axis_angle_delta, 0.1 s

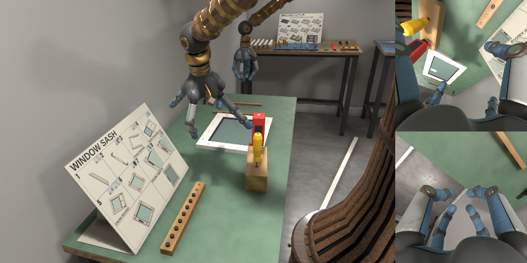R 599 -594 104, 0 0 -100, 98 -20 0, 44, tips 0 -32 179, 32 0 179, 0 31 179, -31 0 179. L 638 285 241, -3 -27 -96, 34 90 -27, 137, tips 0 82 179, 146 0 158, 0 -74 179, -143 0 160. Base. Camera 442 1147 653, 23 -86 -46, -97 -23 -6

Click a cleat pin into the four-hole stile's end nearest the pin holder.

right position: 0.0 0.0 0.0; gripper: 4.4; thumb: 0.0 0.0 0.0; index: 0.0 0.0 0.0; middle: 0.0 0.0 0.1; ring: 0.0 0.0 0.0
left position: 0.7 3.1 -1.0; rotation: 0.16 0.25 0.96 19.3; gripper: 12.0; thumb: 0.0 -0.8 0.0; index: 0.0 0.0 0.0; middle: 0.0 1.2 0.0; ring: -0.3 0.0 -0.3
base: 0.0 0.0 0.0
